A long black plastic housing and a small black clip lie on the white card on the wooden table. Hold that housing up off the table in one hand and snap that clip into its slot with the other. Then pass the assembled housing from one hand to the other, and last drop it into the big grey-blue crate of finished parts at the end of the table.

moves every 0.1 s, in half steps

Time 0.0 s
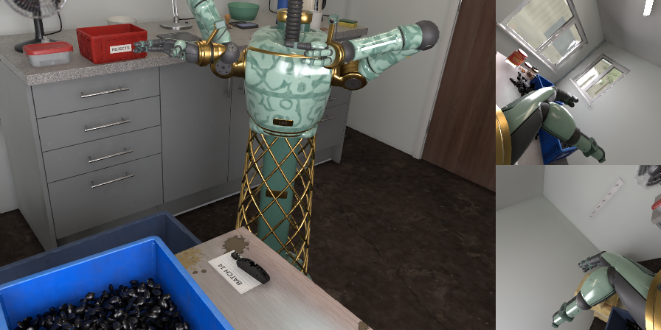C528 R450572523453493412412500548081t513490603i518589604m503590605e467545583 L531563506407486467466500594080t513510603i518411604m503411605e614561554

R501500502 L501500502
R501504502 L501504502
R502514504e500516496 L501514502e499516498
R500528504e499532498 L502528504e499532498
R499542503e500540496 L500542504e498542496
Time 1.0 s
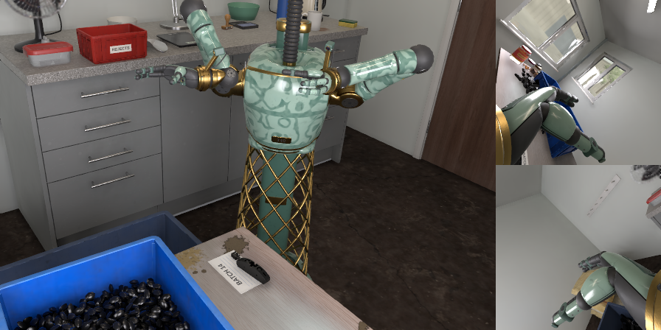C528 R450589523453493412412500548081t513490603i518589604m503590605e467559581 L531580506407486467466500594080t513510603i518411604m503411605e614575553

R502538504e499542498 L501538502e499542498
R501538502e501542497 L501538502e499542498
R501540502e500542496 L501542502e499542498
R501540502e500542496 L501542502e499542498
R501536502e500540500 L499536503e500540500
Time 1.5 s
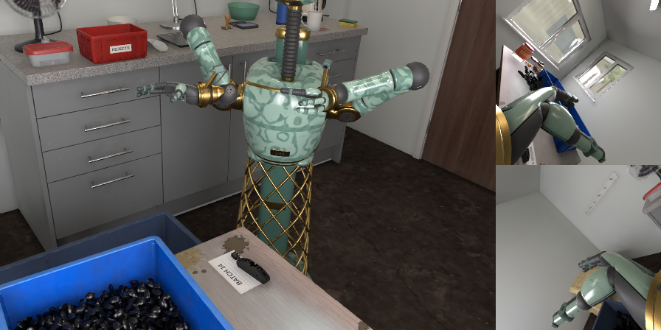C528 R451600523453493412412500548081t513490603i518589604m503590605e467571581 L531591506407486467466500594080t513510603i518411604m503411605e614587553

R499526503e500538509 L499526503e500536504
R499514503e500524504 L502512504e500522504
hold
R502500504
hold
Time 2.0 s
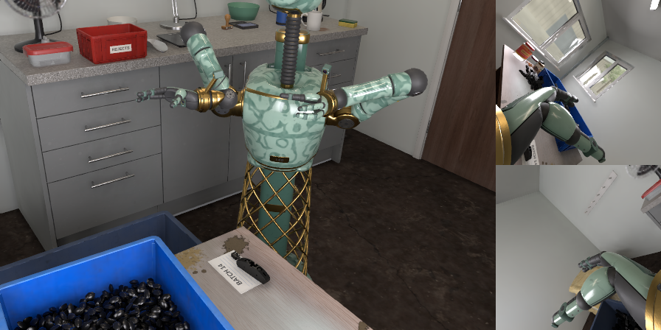C528 R450603523453493412412500548081t513490603i518589604m503590605e467576583 L531593506407486467466500594080t513510603i518411604m503411605e615591554

hold
hold
Lm500503500
L499500503i498500500m500520498
Li496500500m500543483
Li496500500m501546463
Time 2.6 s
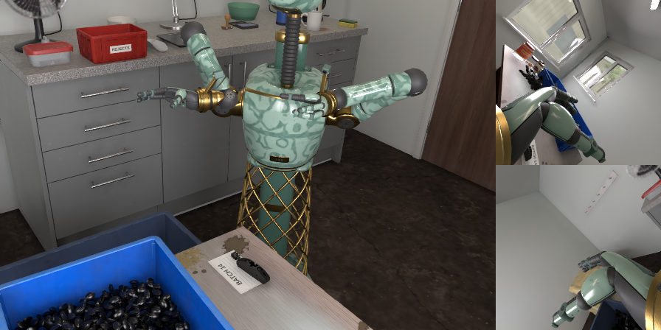C528 R451603523453493412412500548081t513490603i518589604m503590605e467576583 L531593506407486467466500594070t513510603i515411604m503444596e614591554

Li497500500m502528463
Lm501510478
hold
Lm500501496
R501500502t500502501i500498501m500498500 Lt500498501i500502501
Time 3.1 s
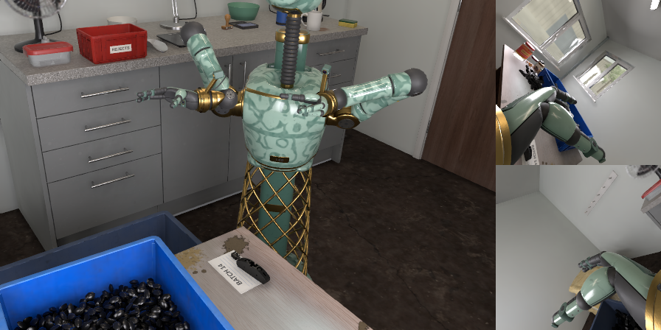C528 R451603523453493412412500548081t513490603i518589604m503590605e467576583 L531594506407486467466500594061t513510603i513411604m505463565e614591554

R510510493504494500500t500510501i500490501m500489500 L502506499501498497500t500490501i500510501
R521522480510484501500t500511501i500489501m500488500 L501514493502498495500t500488501i500511501
R530534468515476503500t500513500i500488500m500488500 L501522488504496491500t500489500i500513500
R537542460520472503500t500511500i500490500m500488500 L500526487506496490500t500492500i500512500
R540544456522470504500t500512500i500489500m500488500 L500528484506496490500t500495499i500506500
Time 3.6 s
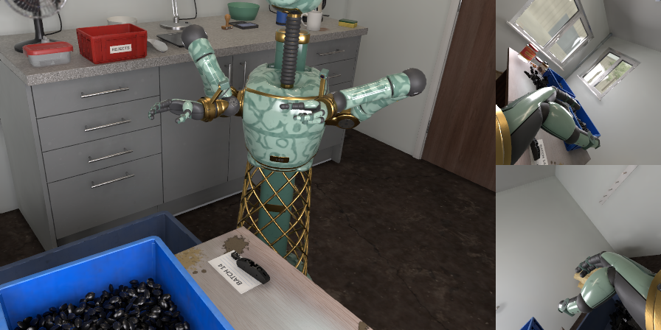C528 R457610516467502406406494533056t513505605i518573606m503574605e468577578 L531598503407492464464499593038t513496606i513428605m505463563e613591553

R540544456522470502500t500509500i500495500m500497500 L500530484505494488500t500496498i500505500
R540546456520468503500t500501500i500499500m500499500 L500530484507494487500t500501500i500503500
R540546456520468503500t500505499i500496499m500497499 L500532484507494487500t500487500i501518498m501500498
R540546456522470504500t501521495i500485497m500491498 L500534484507494487500t500496500i500501500m500500499
R542546455522470504500t500502500i500498500m500499500 L500534484507494487500
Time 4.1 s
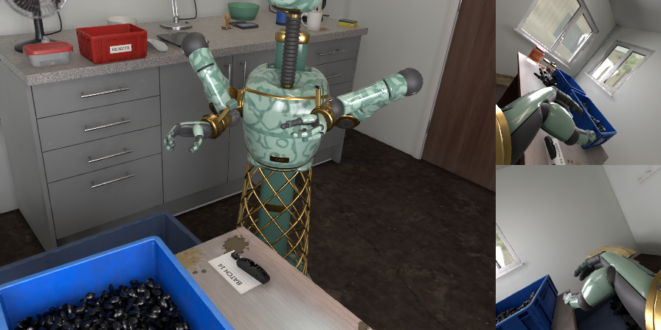C528 R470624501497523403401487500026t513523603i518559604m503563604e469580569 L531608497409506459458498591024t513488605i513438605m505463562e610590551

R542546455522468502500t500495501m500501501 L499536482507494487500t500500499
R542546455522468502500 L499540480507494487500t500500499
R541546453520470503500 L499542480507494487500
R541546453520470503500 L500542479509494486500
R542548452522468502500 L500546479508492485500t500500501
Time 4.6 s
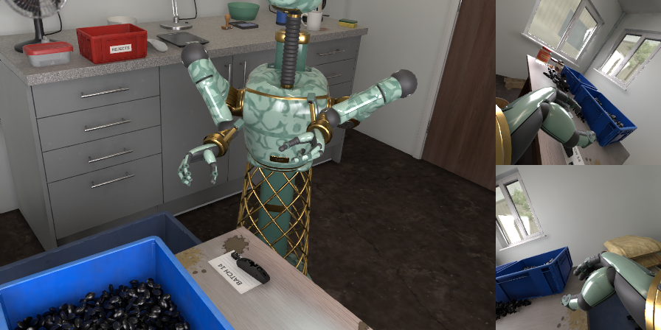C528 R482638488523542412406487469040t513514605i518565605m503566605e470584561 L531620491413520454453497588027t513488604i513433605m505463562e605590547

R542550452522468502500 L499550478508492485500
R542552452520470503500 L500556475509492484500
R541552450521470505500 L499562473510492481500
R543554449522468504500 L498570471509492479500
R543556450522470502500 L498580467511490478500
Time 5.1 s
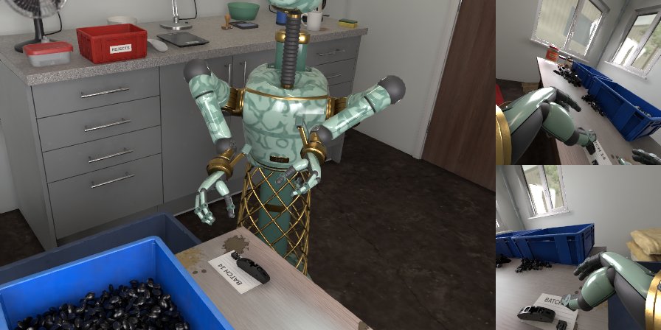C528 R495654474544559433419494442040t513514605i518565605m503566605e472592552 L531638483422539451446499584027t513488605i513433605m505463562e596593541

R541554453517472502500 L499588464513490477500
R536550460514476501500 L500592466513490477500
R528542471512484501500 L499590469512490480500
R519534481507490501500 L499584473510490481500
R512524489503494501500 L500566479508492485500
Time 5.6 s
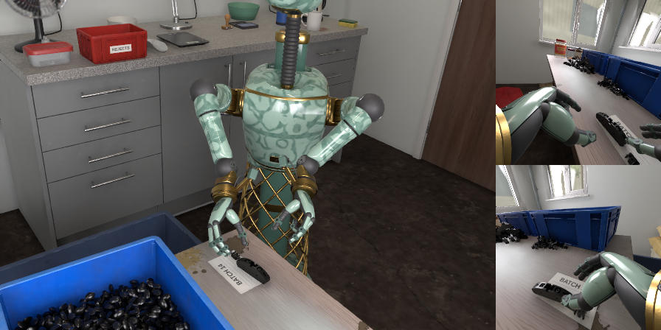C528 R503666466553567448430500428040t513514605i518565605m503566605e478602544 L531662473436558449438501579027t513488605i513433605m505463562e583602532

R506514494 L500548487506496490500
R503506501500500500500 L500526496503498494500
hold
L501500502
hold
hold
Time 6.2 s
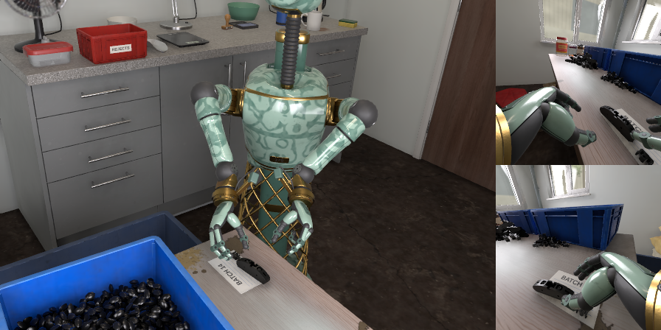C528 R504667465553567448430500428040t513514605i518565605m503566605e478604543 L531667472439562450437502578027t513488605i513433605m505463562e579606531

hold
hold
L502498504
R500498504 L503498505
hold
R500500504
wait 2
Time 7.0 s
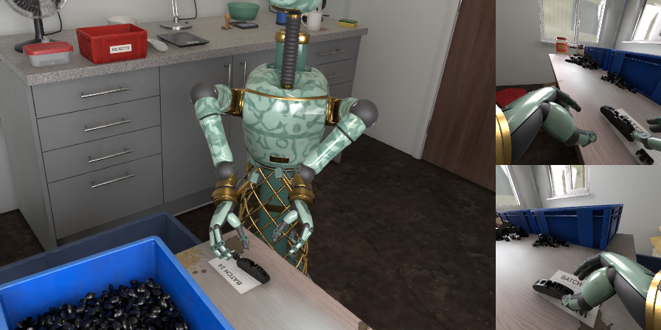C528 R504667465553567448430500428040t513514605i518565605m503566605e478604543 L531667472439562450437502578027t513488605i513433605m505463562e579606531

R510508497t500506500i500495500m500495500
R519516492500498500500
R524520489i500495500m500495500
R521520489t500504500i500495500m500495500
R516516491t500504500i500495500m500495500
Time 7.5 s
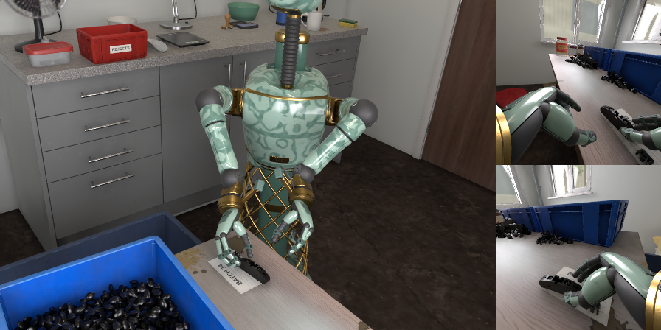C528 R508672462554567449431500428028t513519605i518559605m503560605e482608541 L531667472439562450437502578027t513488605i513433605m505463562e579606531

R510512497t500504500i500495500m500495500
R504506500t500504500i500495500m500495500
R501500502t500504500i500495500m500495500
Rt500504500i500495500m500495500
Rt500505500i500494500m500494500
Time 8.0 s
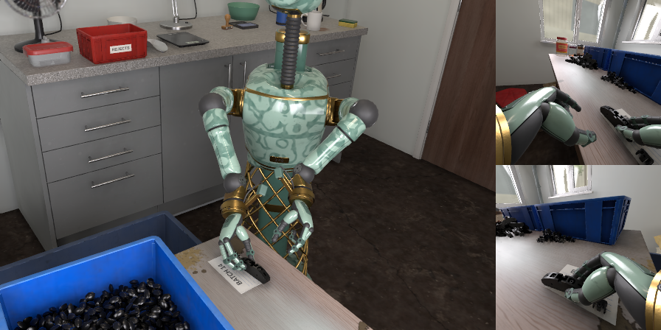C528 R509673461554567449431500428015t513525605i518552606m504552606e484610540 L531667472439562450437502578027t513488605i513433605m505463562e579606531

Rt499500500i500499500m500494500
Rt500504499i500497499m500499499
Rt500510497i500495498m500499498
Rt501516495i499492497m500498498
R499496503500498500500i499491497m500496498
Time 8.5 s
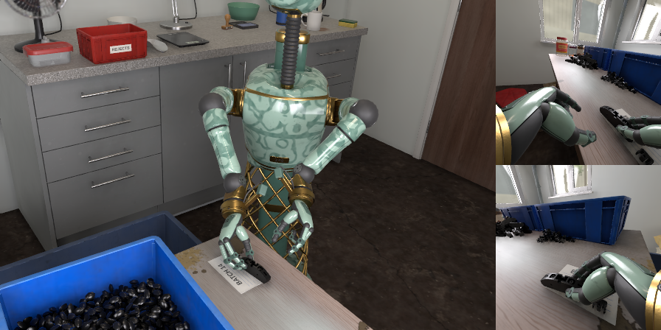C528 R509673461554567449431500428012t513526605i518550606m503551605e484610540 L531667472439562450437502578027t513488605i513433605m505463562e579606531

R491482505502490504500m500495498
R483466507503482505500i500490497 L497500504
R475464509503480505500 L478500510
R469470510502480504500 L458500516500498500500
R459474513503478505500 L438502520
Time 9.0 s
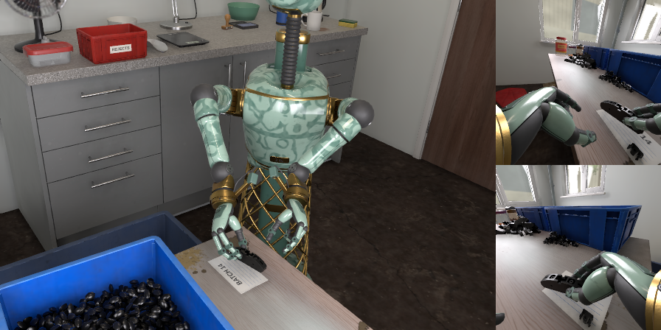C528 R505666463558570459443499418011t513526604i518550606m503551605e477605543 L526667473440562449437502578027t513488605i513433605m505463562e575606531

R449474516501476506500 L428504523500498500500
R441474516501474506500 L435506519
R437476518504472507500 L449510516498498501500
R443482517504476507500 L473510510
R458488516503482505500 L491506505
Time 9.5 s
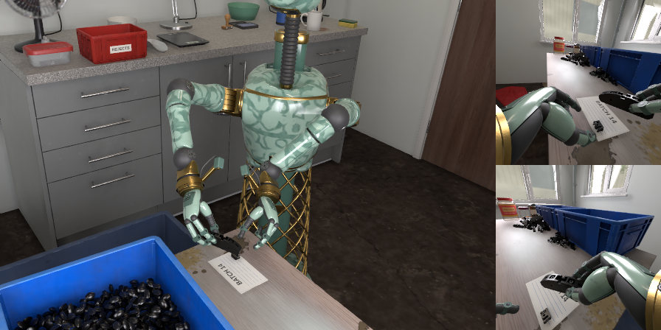C528 R489660467562574475464499407011t513526604i518550606m503551605e462605549 L511669477441561448435502576027t513488605i513433605m505463562e562611532

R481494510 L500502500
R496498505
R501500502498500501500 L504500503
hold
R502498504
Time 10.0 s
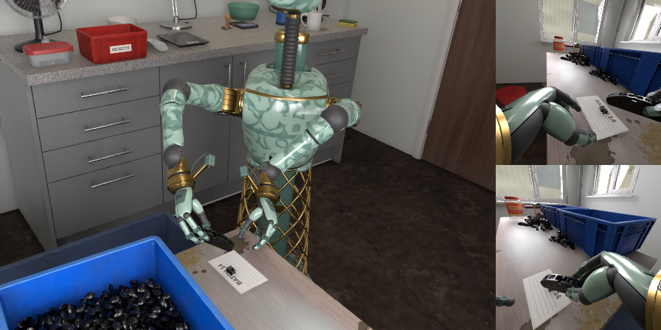C528 R486660468562575478468499405011t513526604i518550606m503551605e459606550 L511670477440561448436502576027t513488605i513433605m505463562e562611532

hold
R502498504 L503498501
R493496504 L501498486
R480492506t502514495i499490496 L498500471500502500500
R470488507 L496500459500504500500
R464488508 L495500453500504500500
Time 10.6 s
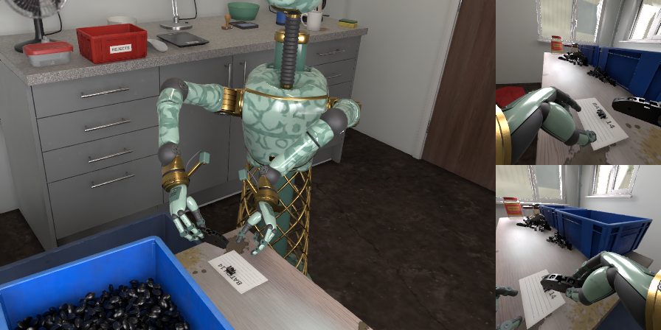C528 R482658468562575477467499405011t513526604i518549606m503550605e458605552 L510670471440561449437502577027t513488605i513433605m505463562e562614532

R470490507 L496500459500504500500
R478492505 L498498471500504500500
R489494506 L501498486
L504498498
hold
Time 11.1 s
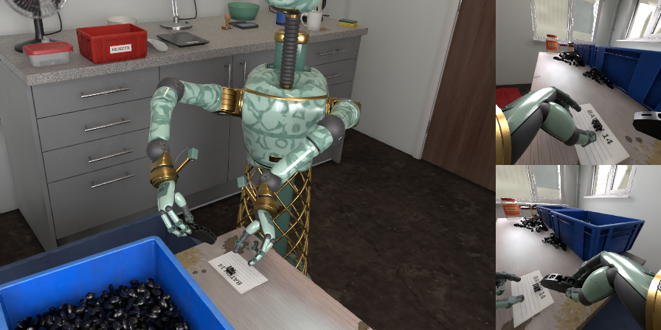C528 R476657469562575478467499405011t513526604i518549605m503550605e455606553 L508670464439562451439502579027t513488605i513433605m505463562e561618531

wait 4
R504498503 L505500504
R506498503
L505500504
hold
hold
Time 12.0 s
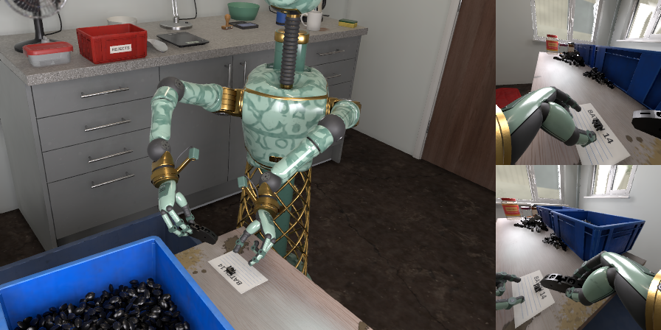C528 R476657469562575477467499405011t513526604i518549605m503550605e456606553 L509670464439562451439502579027t513488605i513433605m505463562e561617531

L494508497t500496500i500504500
L485516490t500495500i500505500
L482518487t500495500i500505500
Rt503514496 L484518488t500495500i500505500
L489514492t500495500i500505500
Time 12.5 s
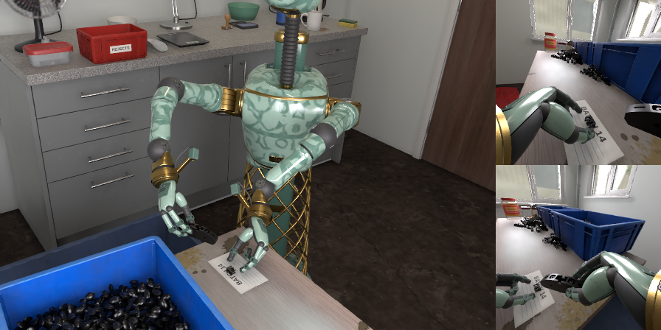C528 R476657469562575477467499405011t513526604i518550605m503550605e456606553 L504674460439562451439502579019t513483605i513439605m505463562e556625533

L494510497t500495500i500505500
R502498504 Lt500494500i500505500
Lt499494500i499505500
L505500504t498495500i499505500
Lt498494499i500505500
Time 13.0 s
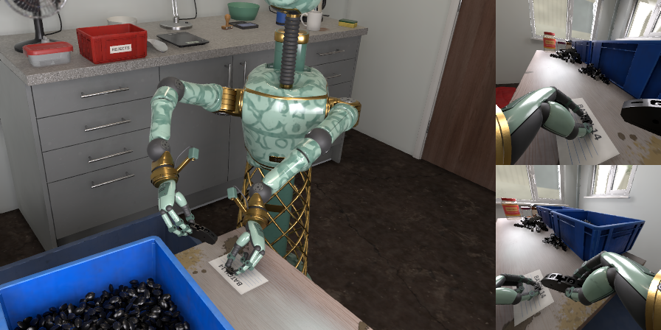C528 R476656469562575477467499405011t514526604i518549605m503550605e456606553 L503675459439562451439502579009t514476605i513445606m505463562e554629534

Lt499496499i501503499
Lt499492498i501507498m500500499
Lt500489496i502511496m500500497
Lt500488496
R506500503 L505498504t499491497i501509497m500500497
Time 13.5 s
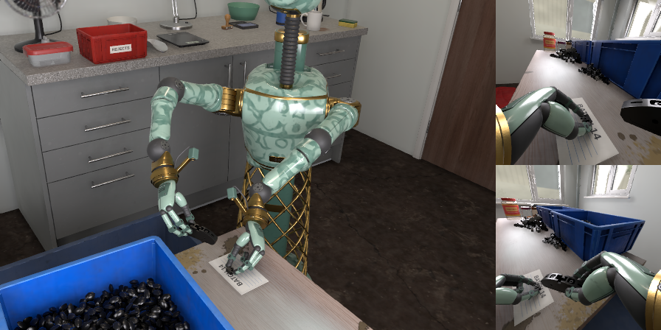C528 R476657469562575478467499405011t514526604i518549605m503550605e456606553 L503675459439562451439502579007t514474605i513447605m505463560e554629534

R517498502500494500500 L507488505494510494500t499494499i500505499m500500497
R530496502501490502500 L510478506491520487500t499495499
R540496503502486504500 L514472509489526483500t500495499m500500498
R545494503502484504500 L516468509488528482500
R545494503501484502500 L521466509487530480500
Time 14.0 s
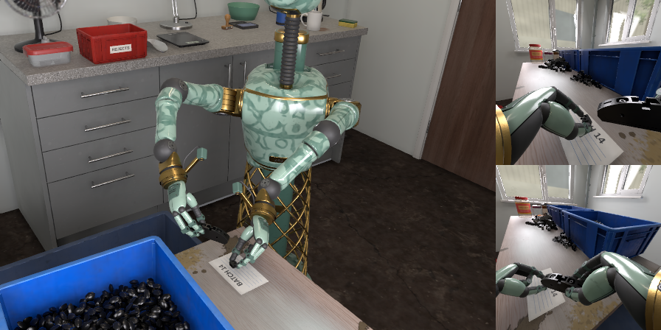C528 R484656469563576485477499403011t514526604i518549605m503550605e459605551 L505670460438565457455515588007t513475605i513446606m505463556e559621532

R545496503501484502500 L522466511487530480500
R545496503501484502500 L525468512488530482500
R545496503501486502500 L526468511488528482500
R545496503501486502500 L527468513487528480500
R545496503501484502500 L525468514487530480500t502494498
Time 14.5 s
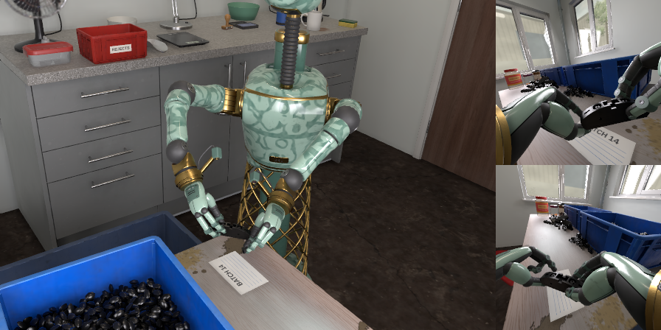C528 R495655469563578494491500400011t513526604i518549605m503550605e464606548 L511661462440572465485532593007t511474605i513446606m505463556e570610531

R545498503502484504500 L525470514490530481500t505493498i501507498
R545498503502486504500 L525472514490528481500t506492498i501508498m500500499
R543498504501486502500 L525472514487528480500t506491498i501509497m500500498
R538498502501488502500 L526472511487530480500t502490497i501510497
R535498502501488502500t501515496 L526474511488530482500t500491498i501508498m500499498
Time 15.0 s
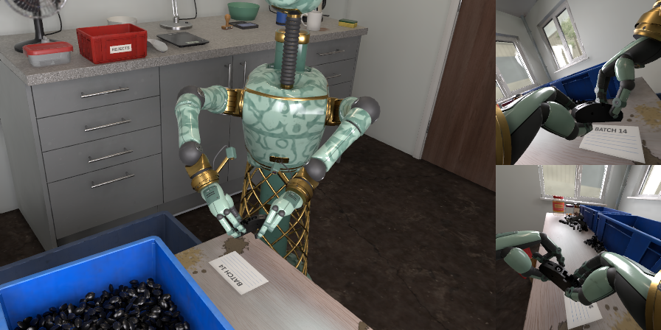C528 R506654469561579504505502400012t514526604i518549605m503550605e470608544 L518654465446580473518542589007t515474604i513447605m505463554e582604532

R533498503501490502500 L525474512488528482500t500494499i501504499
R530498504499490503500 L523476513487528480500t500495499m500500501
R526498506499490503500 L523478513487530480500
R523498506501492502500 L520480512488530482500m500501502
R521498505501494502500 L518482513488528482500
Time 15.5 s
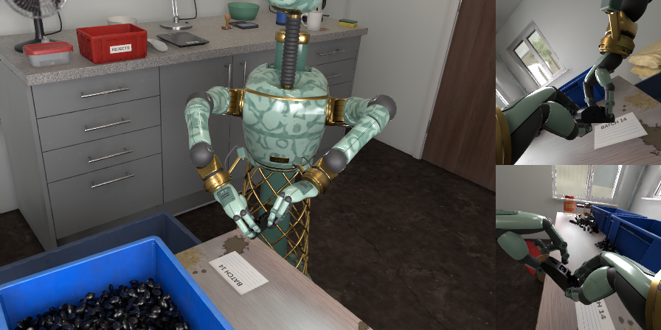C528 R513654469559580510513502401012t513526605i518549605m503550605e476610541 L524649468454585477546546576008t514475605i513446605m505463555e591603533

R516500505500494500500 L516484512487528480500
R513500507500496500500 L511486512487530480500
R508500507 L508488511490530481500
R506500506 L506492511490528481500
L502494508487528480500
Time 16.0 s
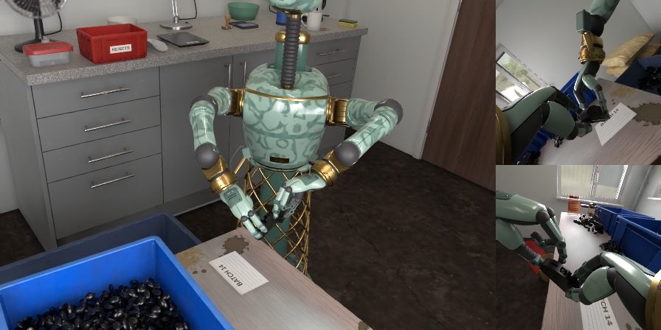C528 R517654468558580513517503402012t512525605i518548605m503551606e479612540 L528645470465591478575541552007t514475605i513446605m505463555e595605533

L498498508487530480500
L492502506488530482500
L488506507488528482500
Rt504516495i499493498 L487510505489526483500
L487510505492520486500t501493498i500506498
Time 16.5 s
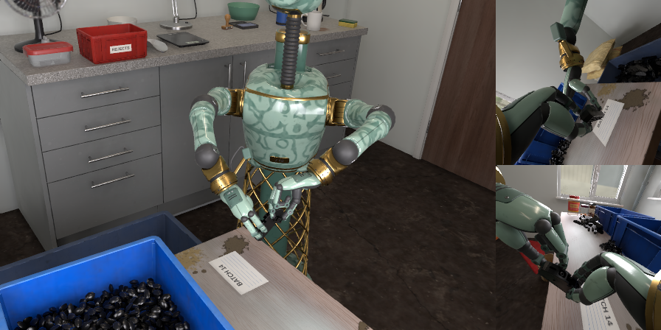C528 R517654468558580513517503402012t510525605i518547605m503551606e479612540 L526646470475594475592531524007t514475605i513446605m505463555e590609530

L489506506495512491500t502492498i501507498
Lt502491498i501508498m500499499
R501498506500500500500t507517495i500495498 Lt501490497i501508498m500499498
Lt501489497i502509498
Li502510497
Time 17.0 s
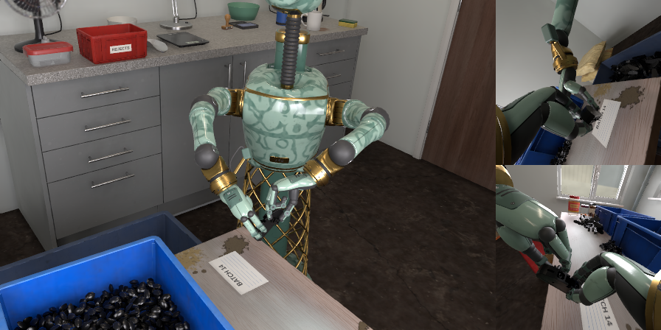C528 R517654468558580513517503402012t510524605i518547605m503551605e479612540 L525647470478594474594528519007t515474605i513447605m505462554e587610530

Lm500500499
Li501510497
R499498510 L500502504
R498500513t508517494 L501500502
R495502516499500503500 L504500500
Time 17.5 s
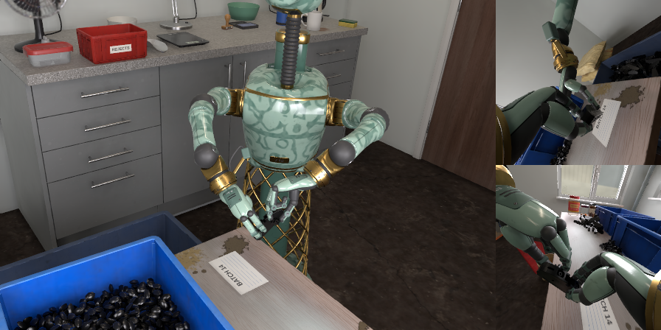C528 R516654469558580513517503402012t512525605i518547605m503551605e478611541 L525647470478594474594528519007t515474605i513447605m505462553e587610529

R492502518499502507500 L506498499t500491497i501508497
R484506517499504512500 L511496494t500494499i501505499
R477508517499504519500i499491497 L515496494t500495499i501504499m500500501
R473510512497506524500t502514496i499490496 L517496498m500501502
R472510508497508529500 L522498502m500501503
